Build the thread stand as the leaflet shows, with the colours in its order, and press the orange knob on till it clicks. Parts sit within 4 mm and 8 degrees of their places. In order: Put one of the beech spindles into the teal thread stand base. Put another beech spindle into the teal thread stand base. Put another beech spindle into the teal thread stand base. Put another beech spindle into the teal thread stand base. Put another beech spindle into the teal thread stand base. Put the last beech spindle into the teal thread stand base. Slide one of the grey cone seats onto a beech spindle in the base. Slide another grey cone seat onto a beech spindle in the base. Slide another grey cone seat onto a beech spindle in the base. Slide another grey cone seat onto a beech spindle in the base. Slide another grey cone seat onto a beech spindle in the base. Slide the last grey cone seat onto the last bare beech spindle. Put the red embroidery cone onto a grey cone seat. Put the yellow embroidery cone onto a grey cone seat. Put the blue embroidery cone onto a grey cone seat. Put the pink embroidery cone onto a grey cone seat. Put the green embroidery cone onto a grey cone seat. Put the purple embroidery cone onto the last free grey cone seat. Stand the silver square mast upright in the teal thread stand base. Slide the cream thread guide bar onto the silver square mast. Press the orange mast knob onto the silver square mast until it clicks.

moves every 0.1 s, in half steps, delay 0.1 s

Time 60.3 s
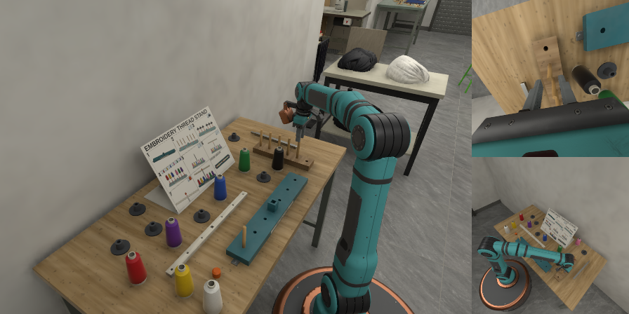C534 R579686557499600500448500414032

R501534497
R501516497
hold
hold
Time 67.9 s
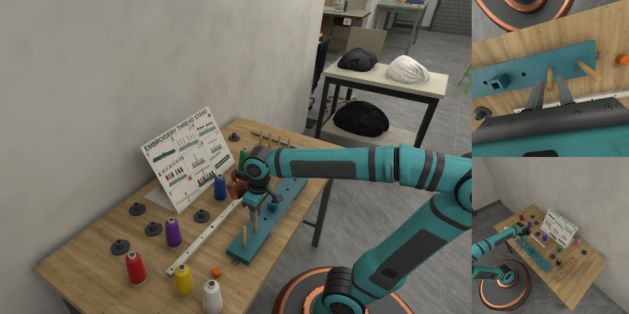C534 R525694439500600501448500414026

R500482500
R501466502
R503448505
R507440512
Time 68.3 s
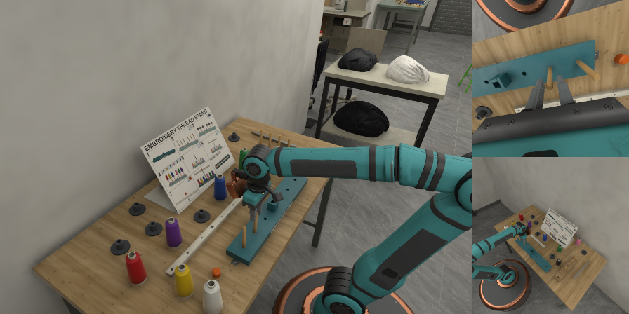C534 R525692439500600501448500414026

R517442539
R527450570
R536466602
R542478619500500500503
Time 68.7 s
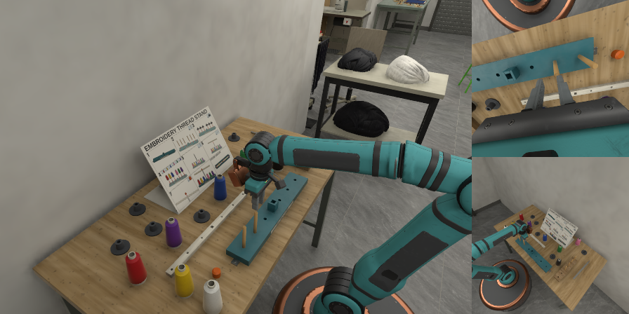C534 R527682445500600500448500414026

R546488629
R549492634
R549496634
R551496633
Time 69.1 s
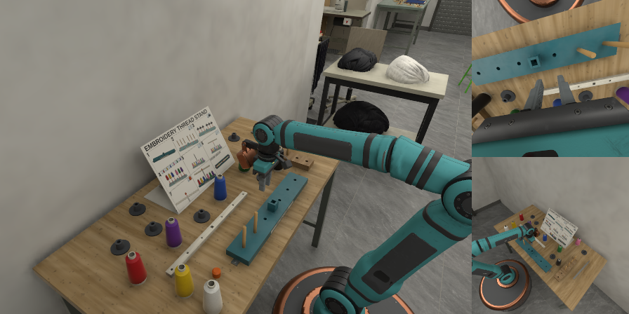C534 R534679466499600500448499414029

R549496634
R549496634502500499503
R549496634
R549498634
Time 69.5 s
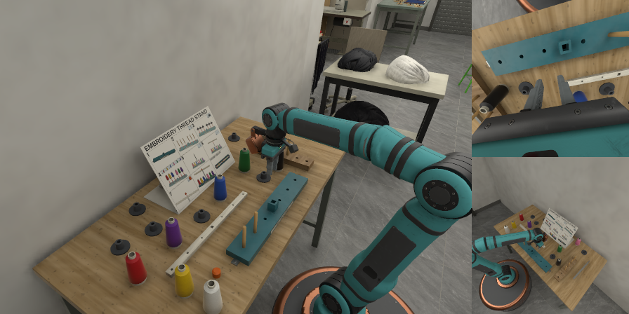C534 R542679489499600500448499414031

R549496634
R549496634
R548496632
R548496632
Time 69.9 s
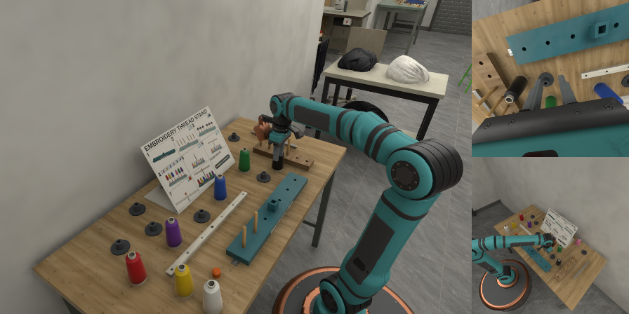C534 R550678512499600500448499415032

R548496632
R548496632
R548498632
R547498631
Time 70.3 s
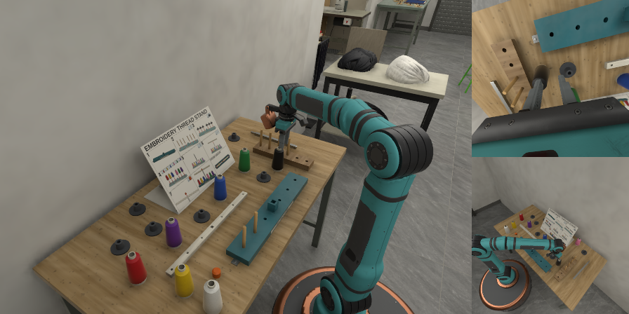C534 R558678534499600500448499415032

R543502621
R539506605
R529514578
R522518555
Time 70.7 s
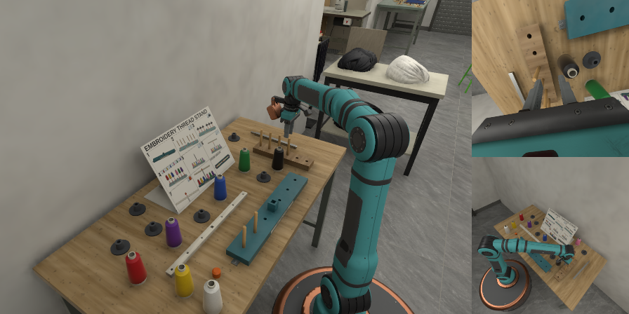C534 R565678554499600500448499415032

R511516529
R505512511
R503506501
hold
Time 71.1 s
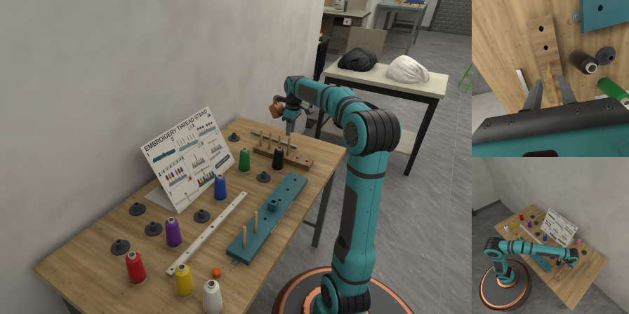C534 R568681564500600500448500415032

hold
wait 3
R500496496
hold
hold
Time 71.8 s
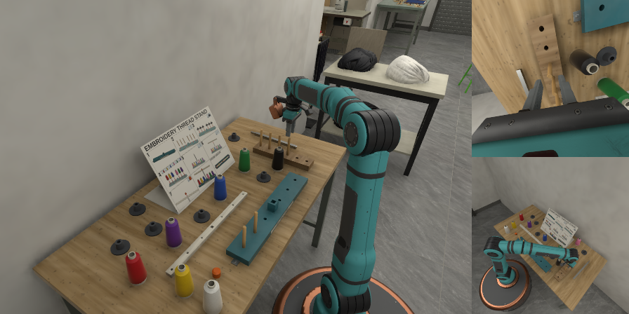C534 R568682563500600500448500415032

hold
hold
R502512499
R502528499
R503548498
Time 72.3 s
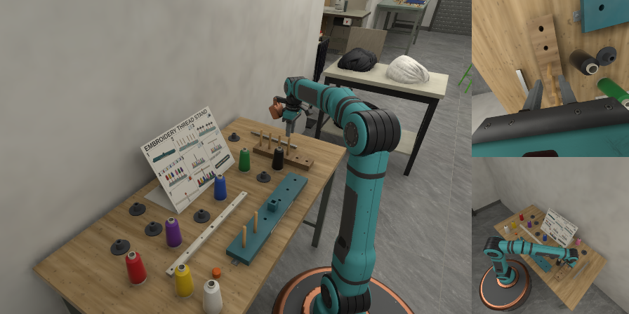C534 R568683563500600500448500414032

R503554498
R503550498
R502536499
hold
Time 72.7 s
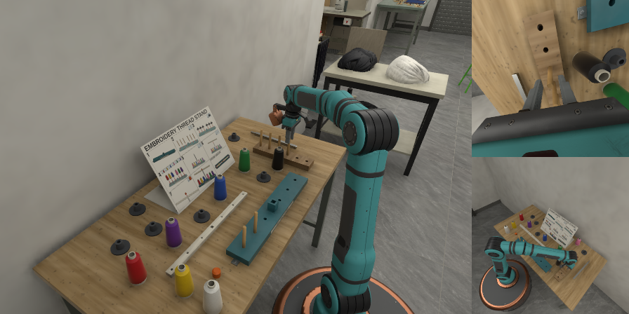C534 R569692564500600500448500415032

hold
R501498497
R501498497500500500468
hold
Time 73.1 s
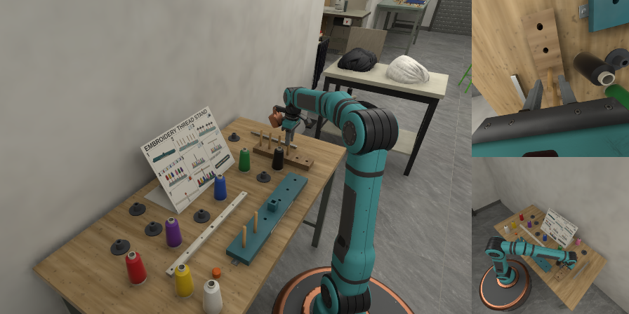C534 R569694564500600500448500415032

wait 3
R501496497
hold
hold
R501484497
R501468497
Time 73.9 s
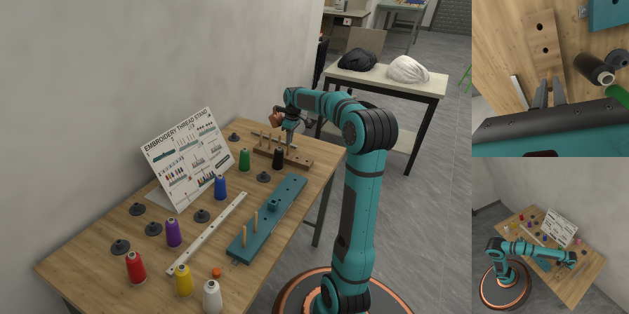C534 R569694563500600500448500415011

R501448497
R499434494
R496420482
R491410463
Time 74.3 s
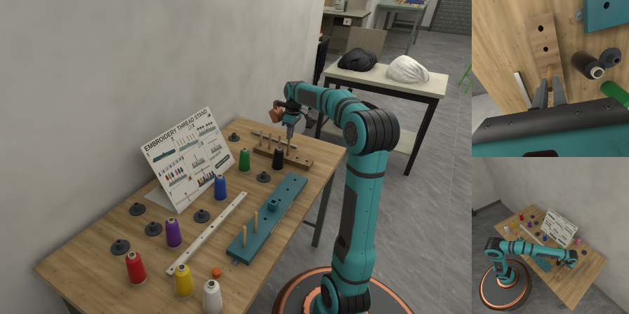C534 R568685563500600500448500415011

R487410436
R481416411
R476432391
R473446378
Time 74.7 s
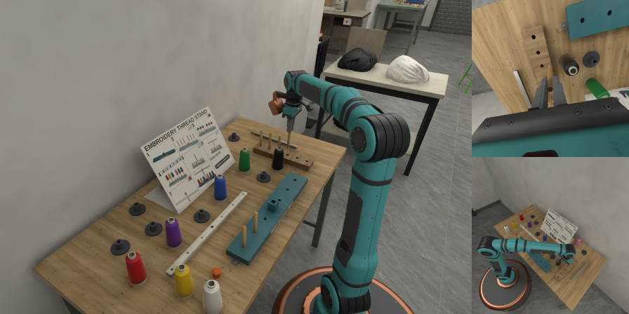C534 R566671552500600500448500415011

R470460371
R466470368
R465478366
R464486367
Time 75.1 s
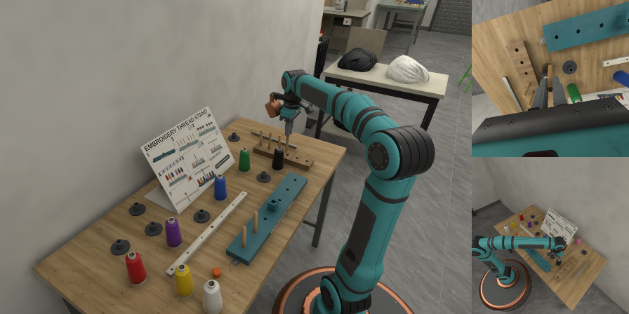C534 R561665534500600501448501414011

R462496369
R459504368
R458510369
R457516369
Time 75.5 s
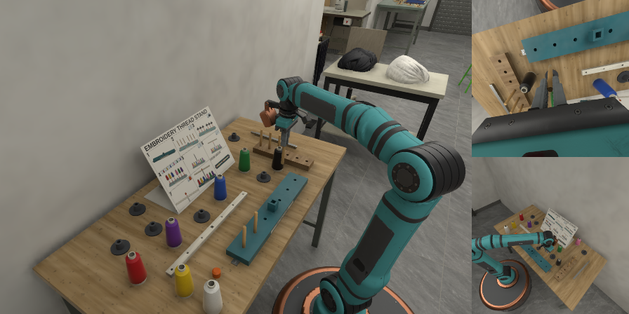C534 R554664508500600500448501414011

R457522372
R457526372
R456530374
R456534374
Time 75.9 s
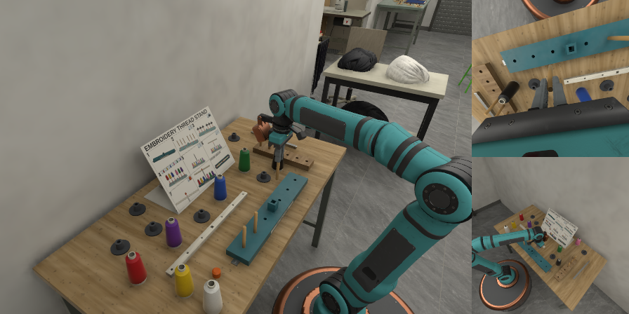C534 R546668486500600501448501415011

R457542379
R457548383
R463554396
R470556415
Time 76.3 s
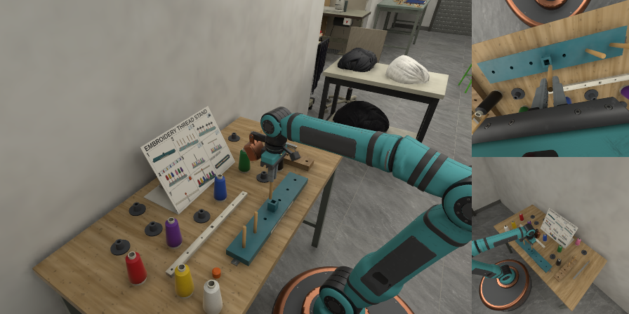C534 R539675466500600501448501414011

R479554443
R488548465
R493536485
R499520494
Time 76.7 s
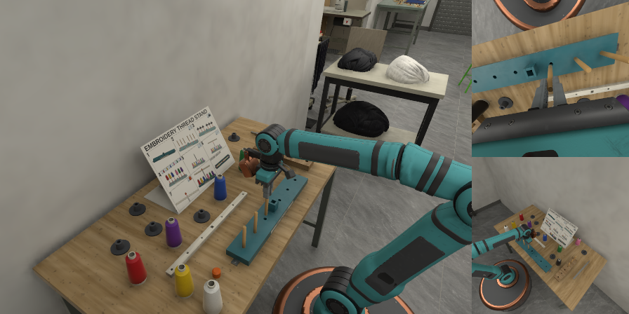C534 R535685456500600500448500415011

hold
R502502499
hold
hold
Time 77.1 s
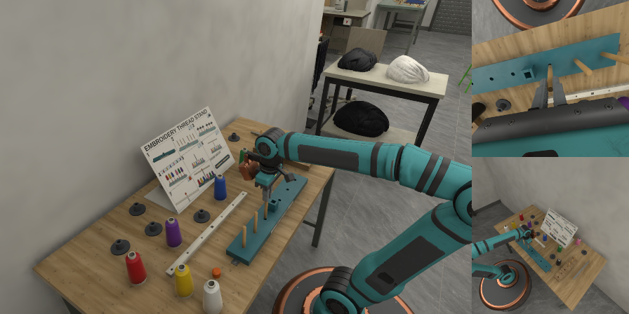C534 R535687456500600500448500415011

hold
hold
R503498501
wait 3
R500500500
R500504500
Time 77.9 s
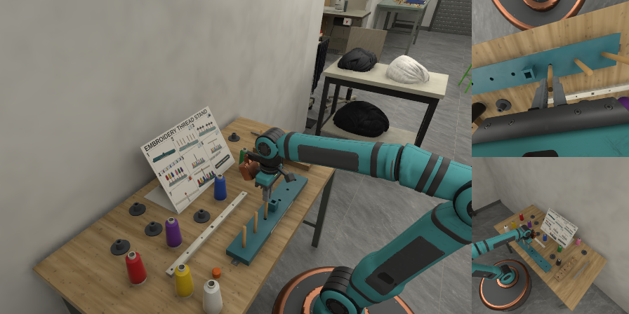C534 R535687456500600500448500415011

R501508502
R503510501
R502510499
R502512499
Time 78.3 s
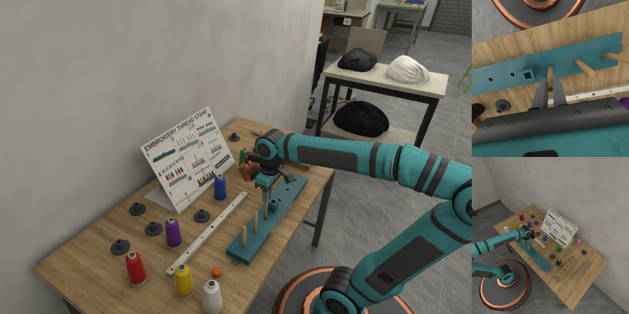C534 R535688456500600500448500415011

R502512499
R502512499
R502512499
R502512499
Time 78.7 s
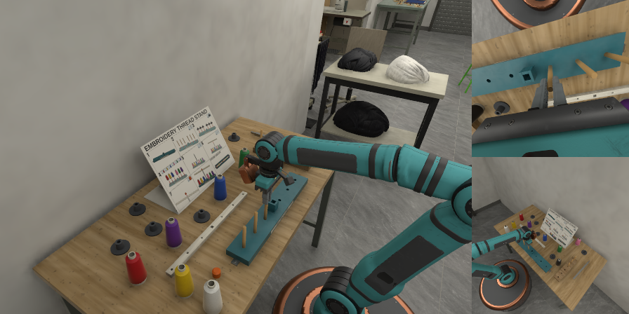C534 R535691456500600500448500415011

R502512499
R502512499
R502512499501500502515
hold
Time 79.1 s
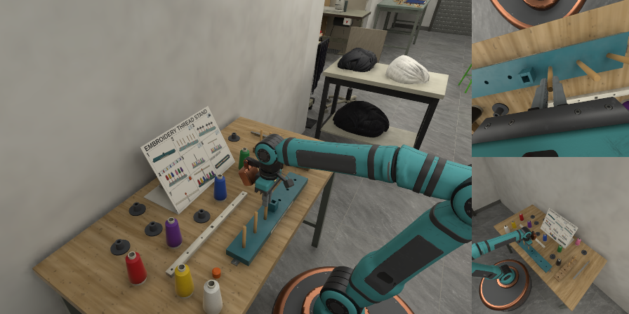C534 R535693456500600500448500415011

hold
hold
hold
hold
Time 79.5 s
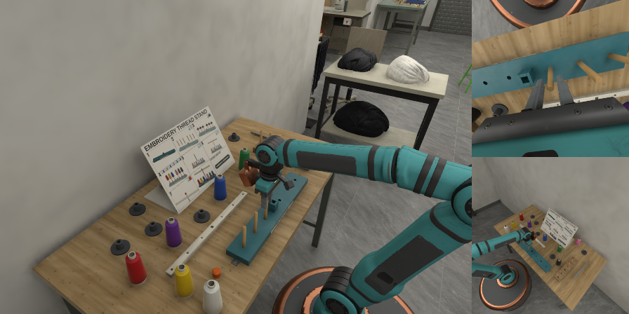C534 R535694456499600500448500415026

hold
hold
hold
hold
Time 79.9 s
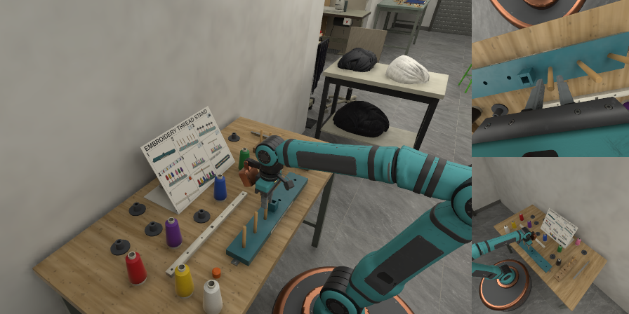C534 R535694456499600500448500415026

hold
R500496500
R500484500
R500468500
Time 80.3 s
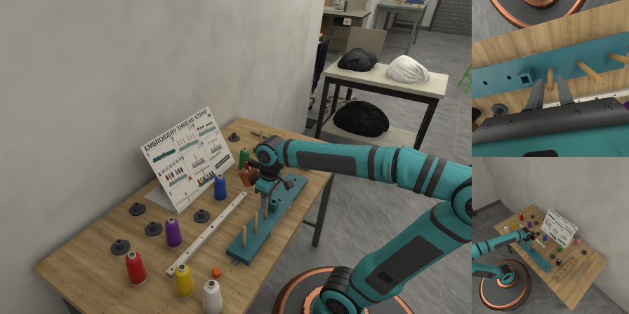C534 R535694456499600500448500415026

R504450502
R505440511
R510442539
R514454569
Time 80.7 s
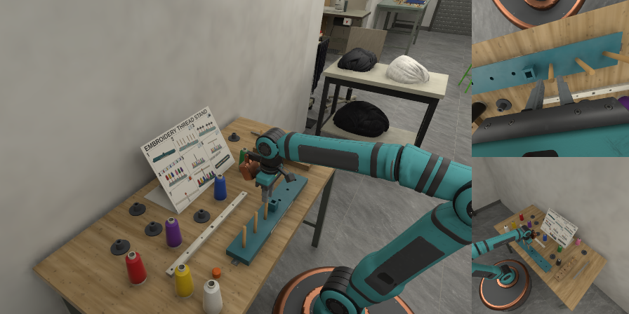C534 R535687457499600500448500414026

R520468602
R524480621499500498503
R527490633
R528496635
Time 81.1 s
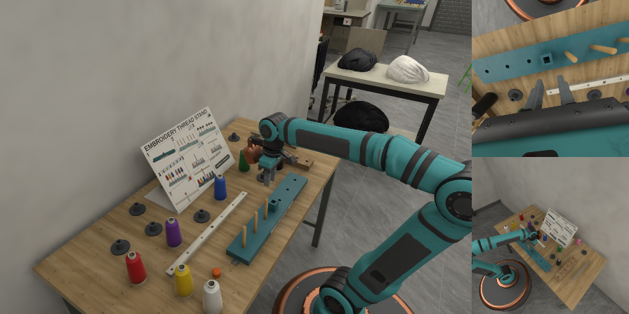C534 R538680474499600500448499414029

R528498638
R528498635
R529498637
R528498635503500498503
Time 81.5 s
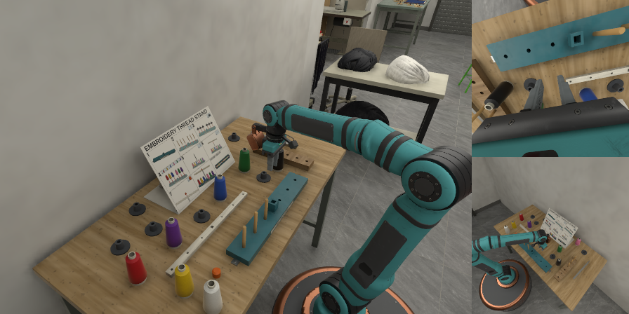C534 R543680497499600499448499415029

R528498635
R528498635
R528496635
R528494635
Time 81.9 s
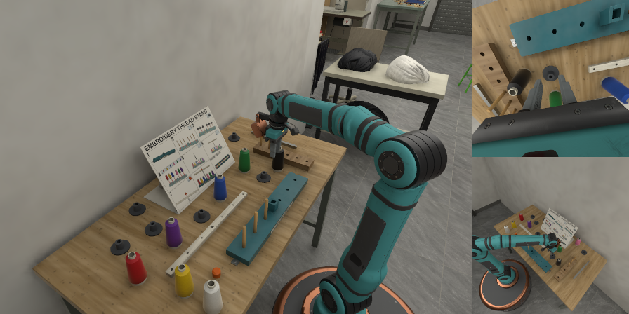C534 R548680521500600500448500415032

R528494635
R528492635
R529492632
R527492629
